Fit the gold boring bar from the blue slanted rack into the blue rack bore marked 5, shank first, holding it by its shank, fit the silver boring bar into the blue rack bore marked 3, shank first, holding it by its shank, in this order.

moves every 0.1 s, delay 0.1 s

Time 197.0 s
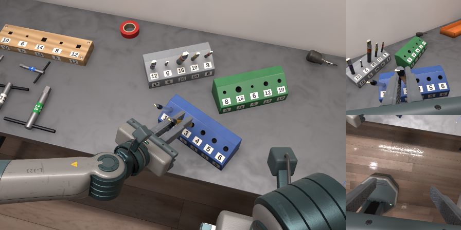C561 R527641265500600500597500475128e553596187 L507686352557543570577500437011e389633282

hold
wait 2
L504496493
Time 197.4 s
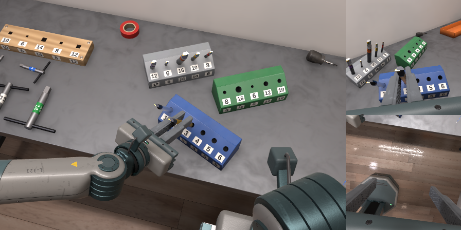C561 R527641265500600500597500475128e553596187 L507686352557543570577500437011e389633282

L510495486
L520494478e519497494
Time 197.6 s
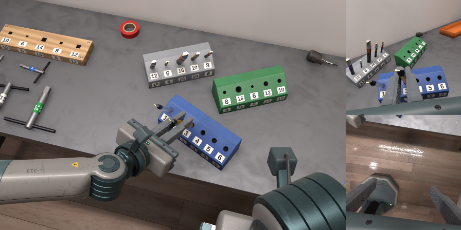C561 R527641265500600500597500475128e553596186 L508685351557543570577500436011e389633282

L527495473e525498493
L529497473e528500493
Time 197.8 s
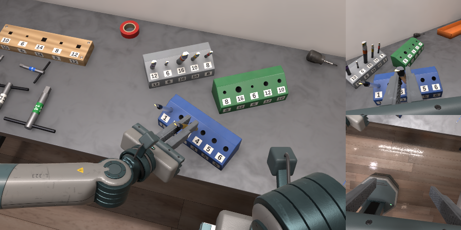C561 R527641265500600500597500475128e553596186 L511684347557543570577500436011e392632281

L526500478e526503494
L518504487e520506497
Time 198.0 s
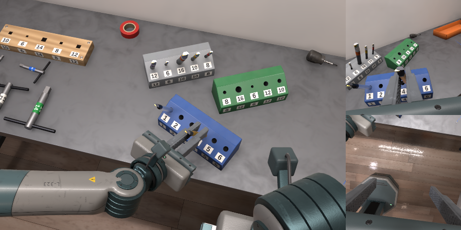C561 R527641265500600500597500475128e553596186 L517684343557543570577500437011e396632280

L511506495e513508499
L505505499e507507501
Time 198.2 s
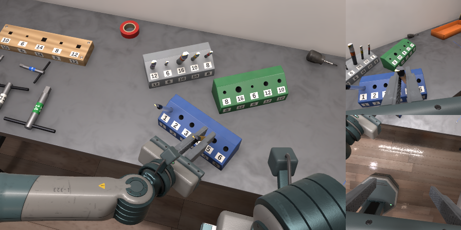C561 R527641265500600500597500475128e553596187 L520685341557543570577500437011e400632279

Le504505501
hold
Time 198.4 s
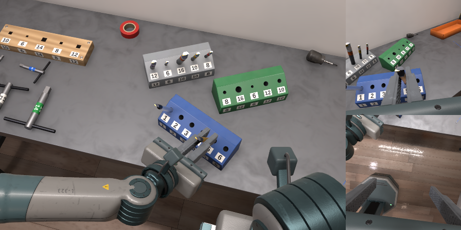C561 R527641265500600500597500475128e553596187 L521686341557543570577500437011e402633279

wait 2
L499499500
L500500500
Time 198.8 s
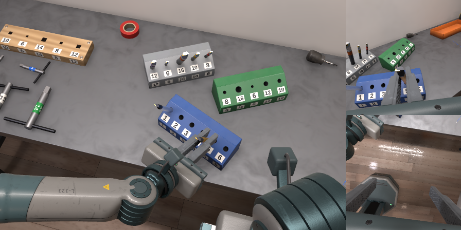C561 R527641265500600500597500475128e553596187 L521687341557543570577500436011e402634279

L500503501
L501504501
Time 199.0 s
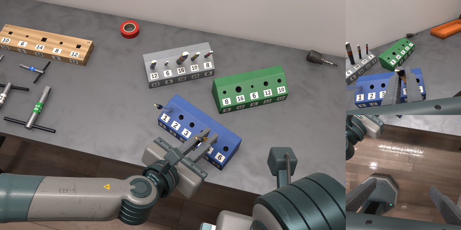C561 R527641265500600500597500475128e553596187 L521687341557543570577500436011e402634279

L501504502
L501504502
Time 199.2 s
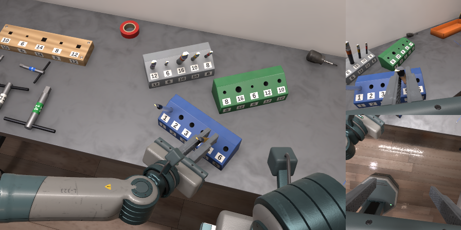C561 R527641265500600500597500475128e553596187 L522688342557543570577500437011e402635279

L501505502
L502506502
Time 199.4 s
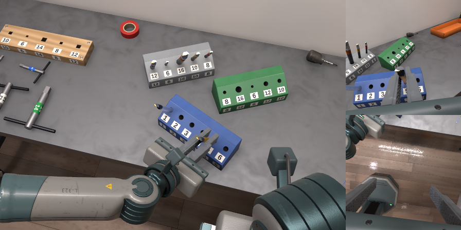C561 R527641265500600500597500475128e553596187 L522688342557543570577500437011e403635280

L502507503
L501505502
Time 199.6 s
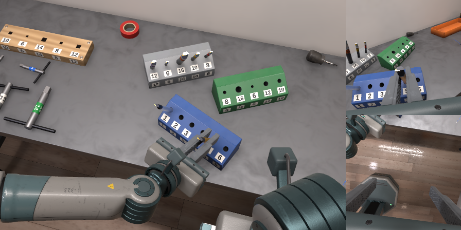C561 R527641265500600500597500475128e553596187 L522690343557543570577500437011e403637280

L501504501
L501503501
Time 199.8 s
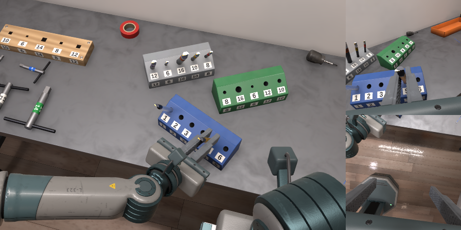C561 R527641265500600500597500475128e553596187 L523691343557543570577500436011e404638280

L501504502
L501505502e505505500
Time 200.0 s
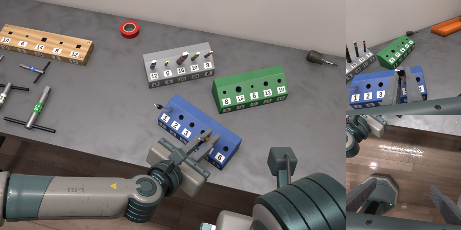C561 R527641265500600500597500475128e553596187 L523692344557543570577500437011e404638280

L502505502
L501505502
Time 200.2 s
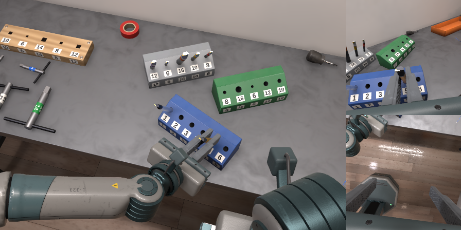C561 R527641265500600500597500475128e553596187 L524693344557543570577500437011e405639280

L501504502
L501504502
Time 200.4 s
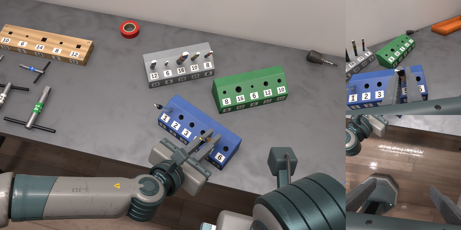C561 R527641265500600500597500475128e553596187 L524694345557543570577500437011e405640280

L501504502
L501504502
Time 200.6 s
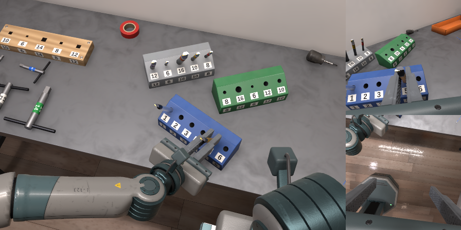C561 R527641265500600500597500475128e553596187 L524696345557543570577500436011e406641281

L501505502
L502505502501500499500
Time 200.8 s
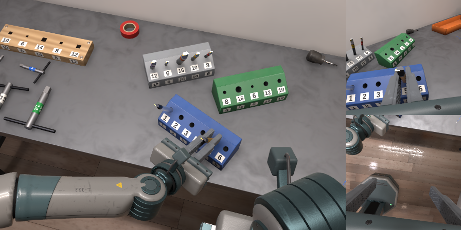C561 R527641265500600500597500475128e553596187 L525696345557543570577500436011e406642281

L502505502
L501504502
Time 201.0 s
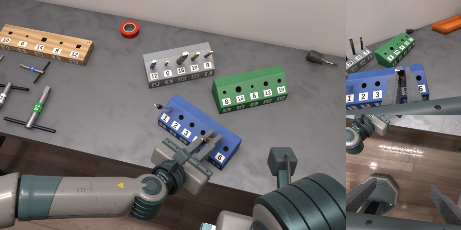C561 R527641265500600500597500475128e553596187 L525698346557542570577500437011e407643281

hold
hold
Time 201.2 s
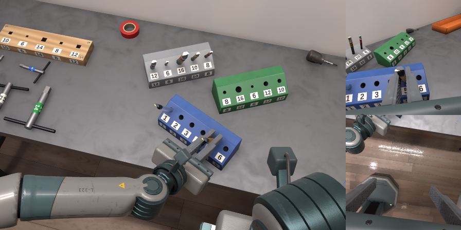C561 R527641265500600500597500475128e553596187 L526699346557542570577500437011e407644281

hold
L499498499500500500517
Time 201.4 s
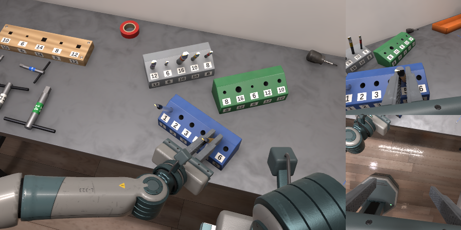C561 R527641265500600500597500475128e553596187 L526699347557542570577500437011e407644281

hold
hold
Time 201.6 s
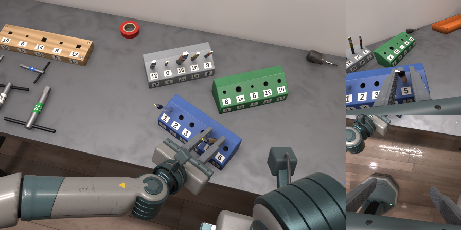C561 R527641265500600500597500475128e553596187 L526699347557542570577500437028e407644281

hold
L497498498
L493495492
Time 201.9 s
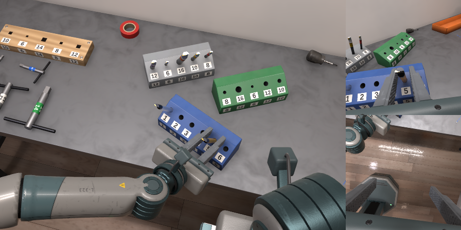C561 R527641265500600500597500475128e553596187 L526699346557542570577500437028e407644281

L488491486e489490500
L481486478e482483500
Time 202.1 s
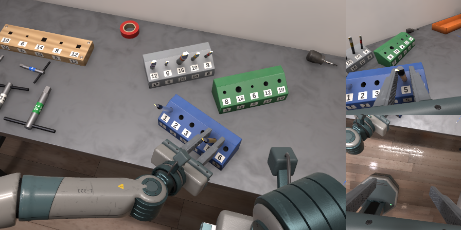C561 R527641265500600500597500475128e553596187 L525698345557542570577500437028e407644281

L475482473e476479500
L468481477e470479501
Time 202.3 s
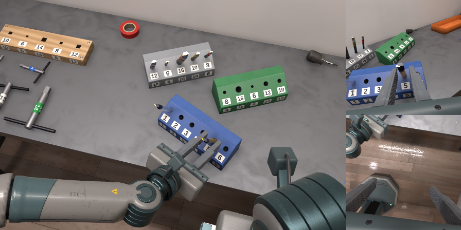C561 R527641265500600500597500475128e553596187 L521696341557542570577500437028e404641281

L462483487e464483503
L455488503e458488505
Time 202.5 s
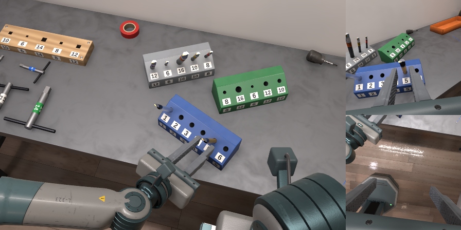C561 R527641265500600500597500475128e553596187 L516692337558542570577500436028e399637281

L450492517e454493506
L448495528e453498506
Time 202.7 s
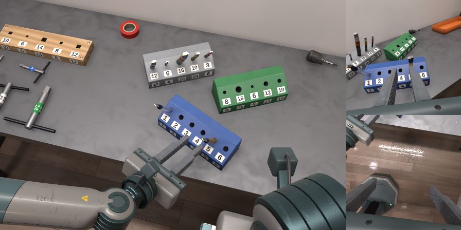C561 R527641265500600500597500475128e553596187 L509691338557542570577500437028e392634282

L450497535e455502506
L457499535e463505505
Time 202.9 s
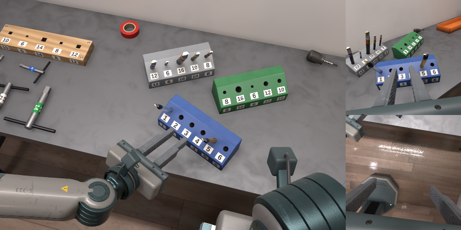C561 R527641265500600500597500475128e553596187 L500690343557542570577500437028e383633283

L465501533e472506504
L474502526e481506503
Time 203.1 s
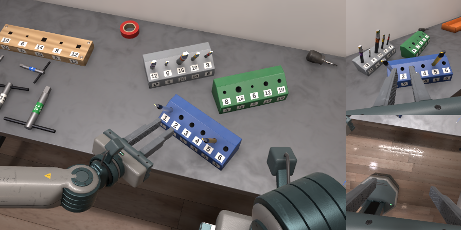C561 R527641265500600500597500475128e553596187 L492690349558542570577500436028e376634284

L482501519e489505502
L490500511
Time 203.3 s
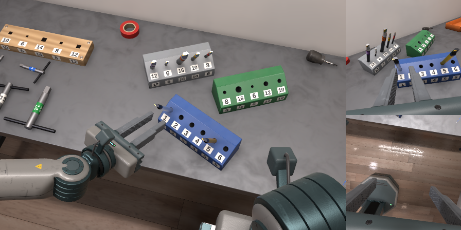C561 R527641265500600500597500475128e553596186 L488690354558542570577500436028e372635284

hold
hold
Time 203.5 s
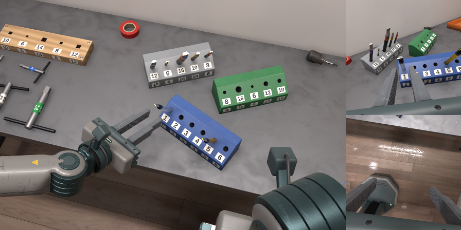C561 R527641265500600500597500475128e553596187 L487691356558542570577500436028e371635284

hold
L505503505
L511508513
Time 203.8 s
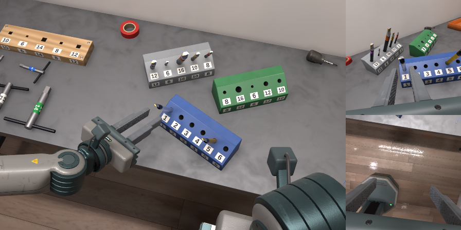C561 R527641265500600500597500475128e553596187 L487691356557542570577500437028e370635284

L518513521
L521515525500500499500e529518505
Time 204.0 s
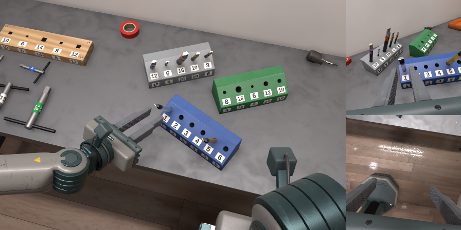C561 R527641265500600500597500475128e553596187 L488692358558542570577500436028e372637285

L521515524
L518512521
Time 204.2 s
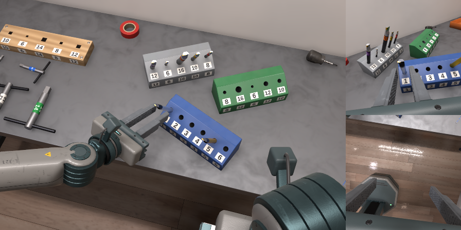C561 R527641265500600500597500475128e553596187 L492695362558543570577500436028e377640286

L512508515
L508505510
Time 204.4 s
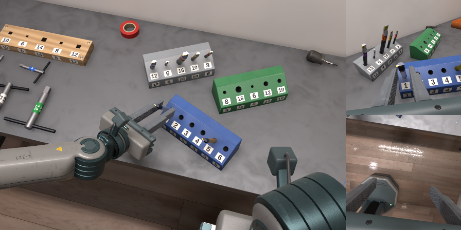C561 R527641265500600500597500475128e553596187 L495697366558542570577500436028e382642286

hold
hold
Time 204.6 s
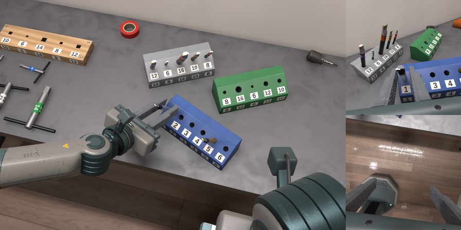C561 R527641265500600500597500475128e553596186 L497698369558542570577500436028e384644287

hold
L499498499500500500491
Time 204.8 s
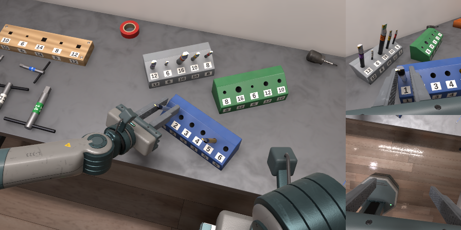C561 R527641265500600500597500475128e553596186 L498699369558542570577500436028e385644287

L499499499
L499499500
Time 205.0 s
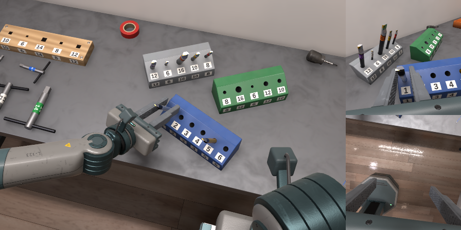C561 R527641265500600500597500475128e553596186 L498699369558542570577500436019e385644287

hold
hold
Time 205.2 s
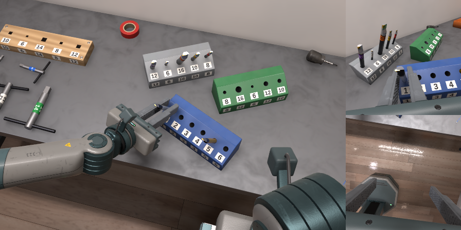C561 R527641265500600500597500475128e553596186 L498699369558542570577500436019e385644287

hold
L499499499500500500481
hold
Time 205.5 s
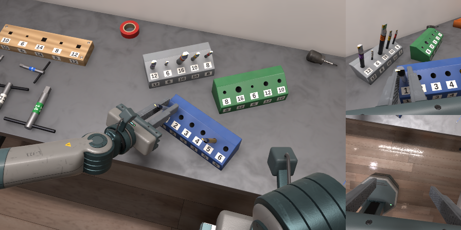C561 R527641265500600500597500475128e553596186 L498699369558542570577500436019e385644287

hold
hold
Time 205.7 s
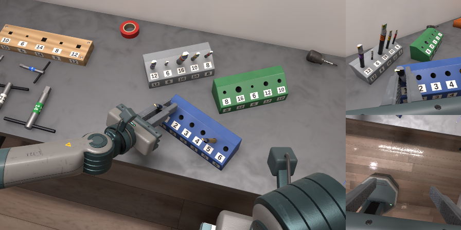C561 R527641265500600500597500475128e553596186 L498699369558542570577500436011e385644287

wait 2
L497492496
L494485493
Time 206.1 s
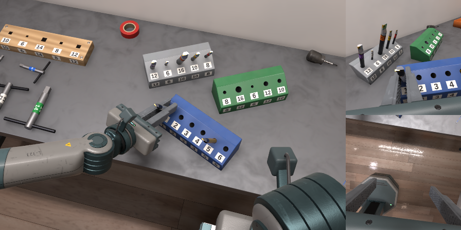C561 R527641265500600500597500475128e553596187 L498699369558542570577500436011e385644287

L490474488
L487468485e488475493
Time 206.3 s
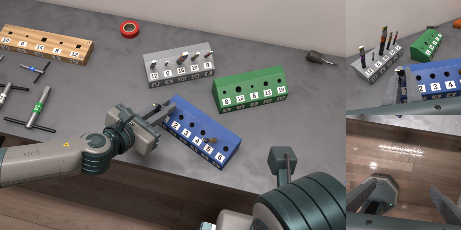C561 R527641265500600500597500475128e553596187 L497697368558542570577500437011e385643286

L488467485e488473491
L489473488e490478492
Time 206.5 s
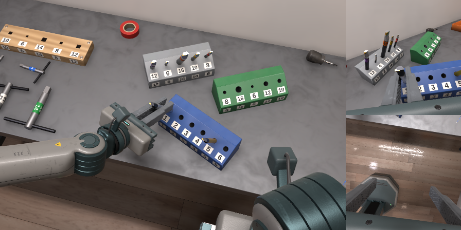C561 R527641265500600500597500475128e553596186 L495691366558542570577500436011e382639285

L493483492
hold
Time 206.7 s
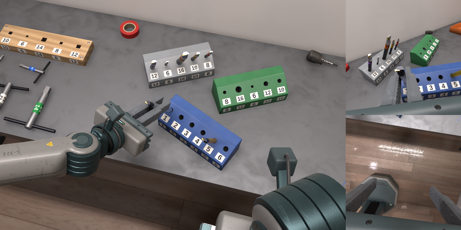C561 R527641265500600500597500475128e553596186 L493687364558542570577500436011e380634284

hold
hold
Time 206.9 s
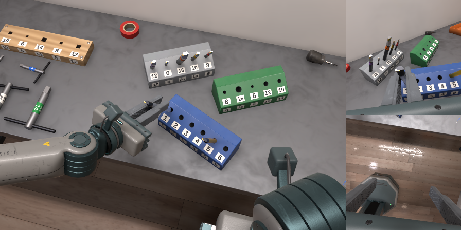C561 R527641265500600500597500475128e553596186 L493686363558542570577500436011e379633283

hold
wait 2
L504496493
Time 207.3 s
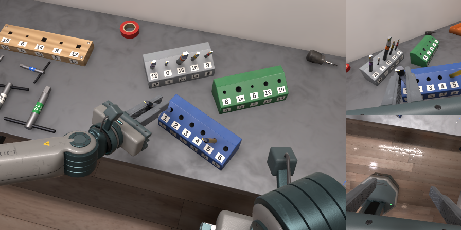C561 R527641265500600500597500475128e553596186 L493686363558542570577500436011e379632283

L511494487
L520493478
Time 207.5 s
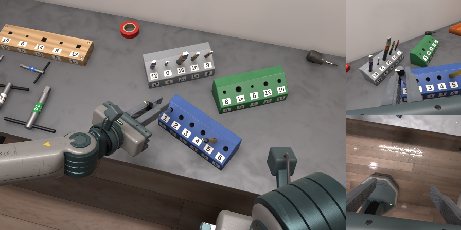C561 R527641265500600500597500475128e553596186 L494685362558542570577500436011e379632283

L527494473e523497496
L528498474e525499496
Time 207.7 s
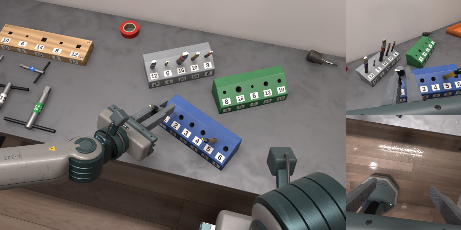C561 R527641265500600500597500475128e553596186 L497684359558542570577500436011e381632282

L526501479e524502497
L519505487e519506500
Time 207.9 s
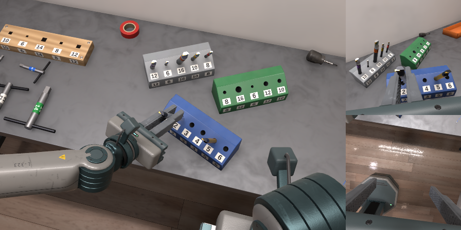C561 R527641265500600500597500475128e553596186 L503684354558542570577500436011e385631282

L511506494e513507501
L504504499
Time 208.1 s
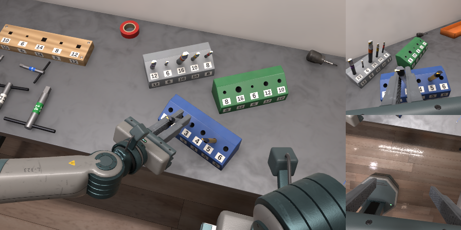C561 R527641265500600500597500475128e553596187 L506685352558543570577500436011e389631281

hold
hold
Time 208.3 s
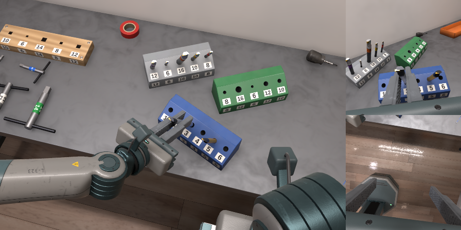C561 R527641265500600500597500475128e553596187 L507686353558542570577500436011e390632281

hold
L499499499
L500500499
L500502499
